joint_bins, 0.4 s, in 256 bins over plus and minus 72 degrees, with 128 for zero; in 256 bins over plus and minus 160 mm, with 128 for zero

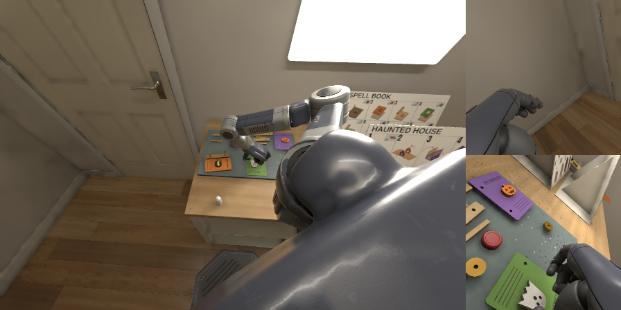R joints 65 84 -115 96 74 -102 169, 341 -411 43, 0 0 -100, -69 -72 0, 27, tips 16 18 107, 16 77 107, 6 44 74, -10 40 66, -21 39 60. L joints 96 47 -24 136 68 -110 27, 310 392 299, 35 -11 -93, -84 -48 -25, 96, tips 15 12 123, 21 -106 124, 4 -106 125, -13 -107 122, -28 -104 102. Torso joints 572. Base. Head -41 52. Camera 89 -50 626, 46 -41 -79, -66 -75 0

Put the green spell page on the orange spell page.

127 126 127 126 126 129 129 73 128 128 128 128 128 128 128 128 128 128 128 128 128 128 128 128 128 128 128 128 128 128 255 128 128 128 128 128 128 128 128 128 128 128 128 128 128 128 128 128 128 128 128 128
